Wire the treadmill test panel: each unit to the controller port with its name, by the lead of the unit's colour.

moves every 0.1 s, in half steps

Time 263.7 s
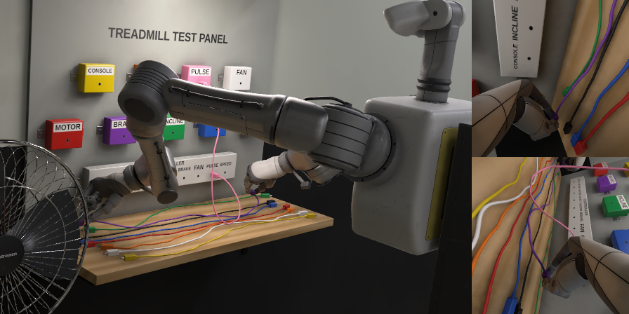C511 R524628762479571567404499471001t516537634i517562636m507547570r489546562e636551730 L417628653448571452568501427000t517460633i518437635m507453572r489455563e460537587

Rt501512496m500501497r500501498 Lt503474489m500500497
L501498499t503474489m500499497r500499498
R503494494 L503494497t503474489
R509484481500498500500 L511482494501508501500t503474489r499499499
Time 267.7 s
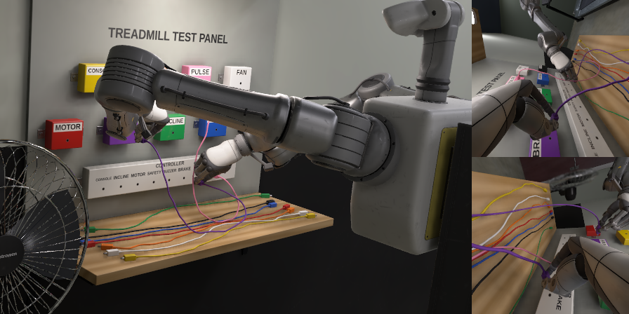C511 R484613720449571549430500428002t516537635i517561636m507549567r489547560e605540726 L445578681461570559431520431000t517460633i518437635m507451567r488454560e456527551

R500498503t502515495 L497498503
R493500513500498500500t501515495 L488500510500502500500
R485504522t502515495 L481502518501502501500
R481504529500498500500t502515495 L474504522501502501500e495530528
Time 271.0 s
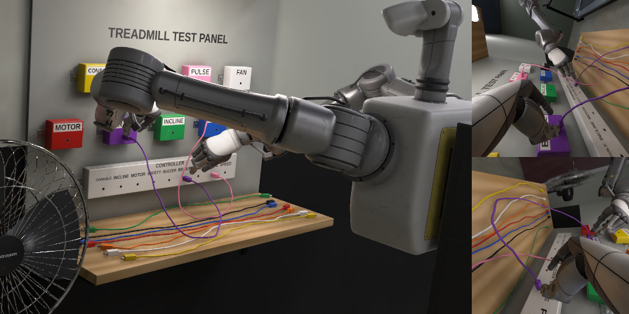C511 R483606724448571548432500427018t515526634i517575635m507547580r489543571e607533725 L439574684461570560430520432012t515469634i516429636m507453574r489456567e456527552

R591456424497504500500t500501500 L565486435m499500502
R596460425493512499500e560452504 L570492432499500501500m499499504r500500501
R602466439489522500500e564458502 L572502433497496500500m500500502
R609472460484534499500e574470504 L572510433496488502500m500500502
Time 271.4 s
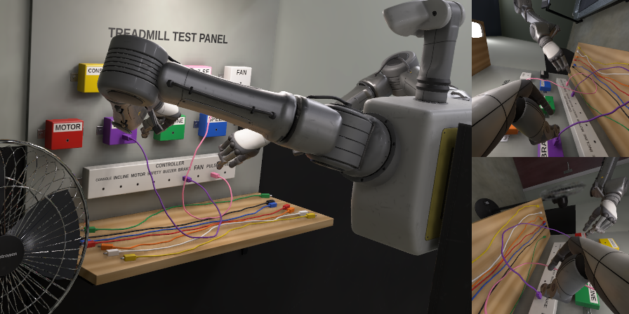C511 R505596707452573549426497433017t515527634i517574635m507547580r489543571e622523727 L455572669460570560431519431012t515469634i516429636m507452577r489456571e458521538

R613480488482542499500e584486505 L566522433496480502500m500500502
R608492520480546501500e585498503 L559536435494478503500
R599502544480546501500e585504500 L546552436493476502500m500500502
R588508561480546501500e578504496 L531566441493474502500
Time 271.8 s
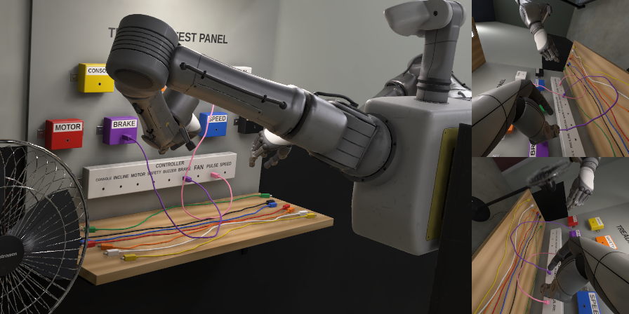C511 R527594709467579552409488460017t515528634i517574635m507547580r489543571e640522728 L466580654450570550442516420012t515469634i516429636m507452579r489456571e462513531

R580510567480546501500 L517578447493474502500
R574510570482546499500 L504584455492474503500
R574510567482546499500 L495586459492472503500
R574510567482546499500 L490588463492472503500
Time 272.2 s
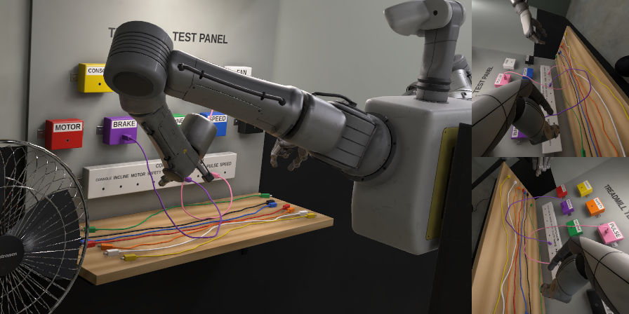C511 R544597724484586548401485494017t515528634i517574635m507547580r489543571e656523726 L467597644440572536459511409012t515469634i516429636m507453580r489456571e460518533

R573512569482546502500 L486588468494472503500e480562533
R569516573482548502500e541496486 L479588475494472503500e478566537
R562520575483546500500 L466584490494474503500
R553528581482546499500 L451574511493474504500
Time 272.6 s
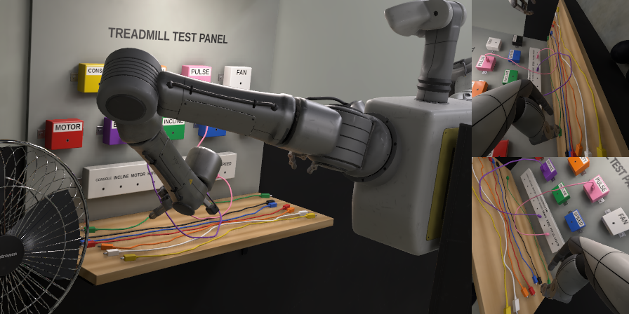C511 R559601739497592538405485529017t515528634i517574635m507547580r489543571e666523723 L462616638433572520478506403012t515469634i516429636m507453580r489456571e456530540

R539538587482546499500 L440558534493474504500
R520548590483544500500 L435536554494476503500e492514584
R493554592483544500500 L431518564496480502500
R467554593483546500500e409526529 L430506568497486503500
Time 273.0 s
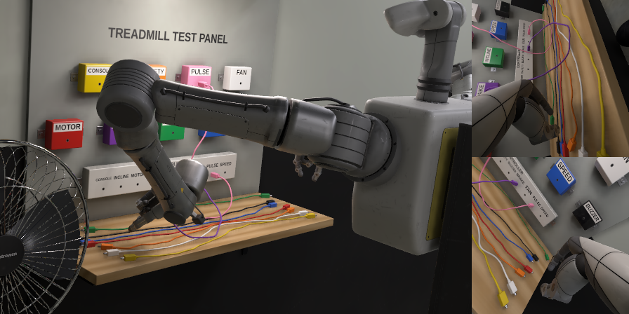C511 R564609755506596526418490556017t515528634i517574635m507547580r489543571e661526725 L450625646430571506493502400012t515469634i516429636m507453580r489456571e455535556

R446550592484544502500e390528529 L433500568
R432542587487538502500e379528523 L437498564500498500500
R426536578490528502500 L444496557
R428530567497514500500 L450494549
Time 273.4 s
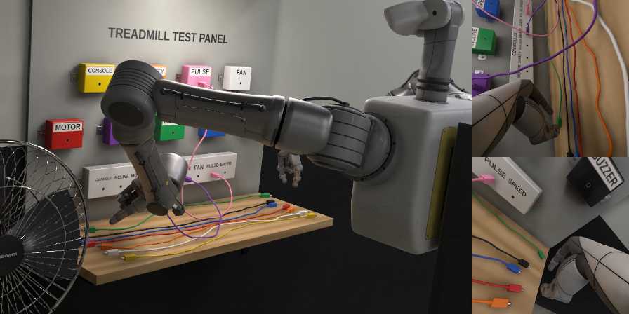C511 R553620774511599510439499579017t515528634i517574635m507547580r489543571e639531729 L436627659429571501499500400012t515469634i516429636m507453580r489456571e455536566

R441526554 L459494541
R453518541 L468494533e505506532
R467512526 L478496523
R482504513 L489496512
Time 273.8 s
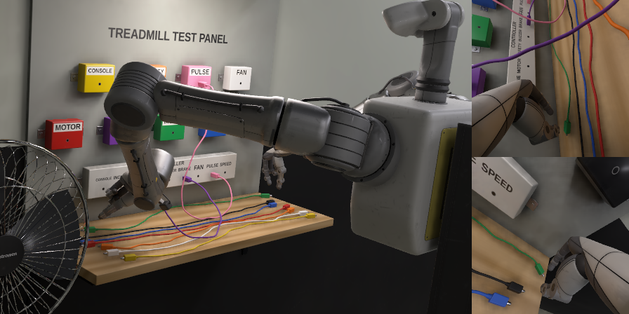C511 R541626786512599509442500581017t515528634i517574635m507547580r489543571e626537730 L427627668429571501498500400012t515469634i516429636m507453580r489456571e456537572

R492500503 L497498503
R497498497
hold
hold
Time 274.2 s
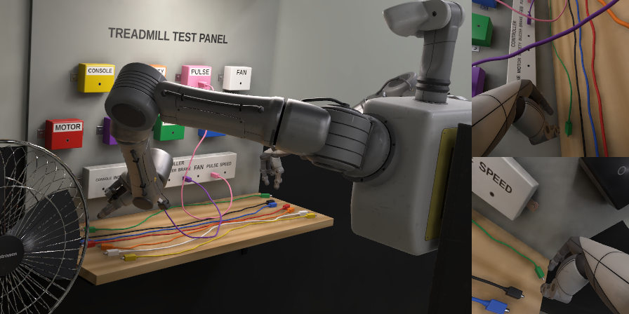C511 R540626786512599510441499581017t515528634i517574635m507547580r489543571e625538730 L426627669429571502498501400012t515469634i516429636m507453580r489456571e456537572

R501498499
hold
hold
L500496497
hold
R500498497 L500498497
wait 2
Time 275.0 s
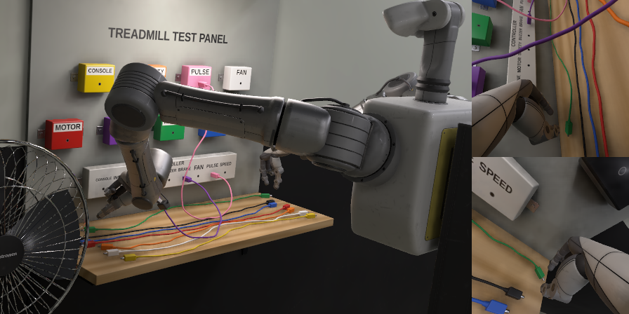C511 R540626787512599510441499581017t515528634i517574635m507547580r489543571e625538730 L426627669429571502498501400012t515469634i516429636m507453580r489456571e456537572

R489502500500502500500e476504496
R475506501e457512496
R463514501500502500500e449520493
R463522501
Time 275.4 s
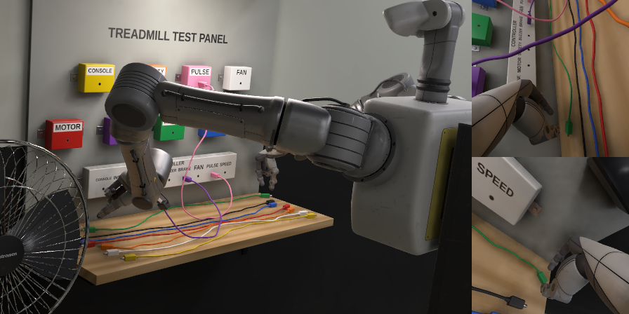C511 R536628787512599509442499581017t515528634i517574635m507547580r489543571e619540729 L426627669429571502498501400012t515469634i516429636m507453580r489456571e456537572

R475526501
R489526500
R500524500
R503520497
